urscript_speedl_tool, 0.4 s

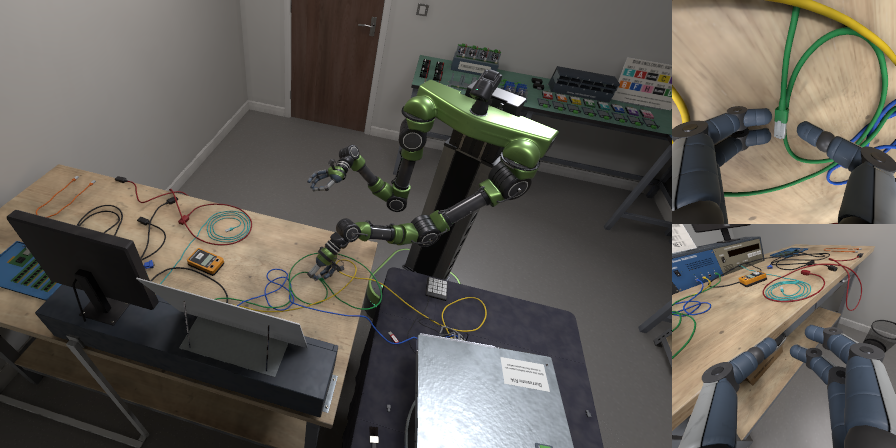R -4 1126 1362, -83 35 -43, -46 0 89, 22, tips 0 -17 146, 12 31 147, -12 13 147. L 39 1239 934, -19 97 -16, -74 -24 -63, 24, tips 0 22 130, 12 -20 131, -12 -20 131. Base. Camera 2107, 6 70 71, 100 -8 0

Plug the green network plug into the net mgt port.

speedl(in_tool([0.000, 0.000, 0.000, 0.00, 0.00, 0.00]), a=5) # right
rq_move(210) # right
set_thumb([0.000, 0.000, 0.000]) # right
set_index([0.000, 0.000, 0.000]) # right
set_middle([0.000, 0.000, 0.000]) # right
speedl(in_tool([0.002, -0.001, 0.004, -0.02, 0.00, 0.00]), a=5) # left
rq_move(206) # left
set_thumb([0.000, 0.000, 0.000]) # left
set_index([0.000, 0.000, 0.000]) # left
set_middle([0.000, 0.000, 0.000]) # left
set_base([0.000, 0.000, 0.000])
